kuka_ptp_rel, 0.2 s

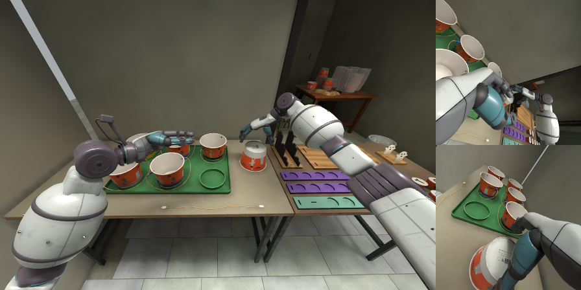R joints 93 31 -47 61 87 -83 -55, 898 -214 962, 0 -1 -100, 26 97 -1, 119, tips 21 -24 146, 30 140 147, 6 140 149. L joints 45 33 -4 131 64 -63 97, 646 104 1142, 13 -99 -5, -92 -14 37, 40, tips 21 -28 153, 33 -88 155, 9 -89 155. Torso joints 443. Base. Head 0 35. Camera 222 0 1415, 82 0 -57, 0 -100 0

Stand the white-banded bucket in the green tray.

R: PTP_REL {A1 -0.13, A2 -0.23, A3 -0.04, A4 -0.50, A5 -0.11, A6 0.20, A7 -0.39}
R: SET_thumb({thumb_x 0.1, thumb_y 1.9, thumb_z 0.9})
R: SET_index({index_x -0.5, index_y -2.0, index_z 0.3})
R: SET_middle({middle_x 0.0, middle_y -2.2, middle_z 1.0})
L: PTP_REL {A1 0.01, A2 0.00, A3 -0.01, A4 -0.07, A5 0.03, A6 0.02, A7 -0.04}
L: GRIP(40.1)
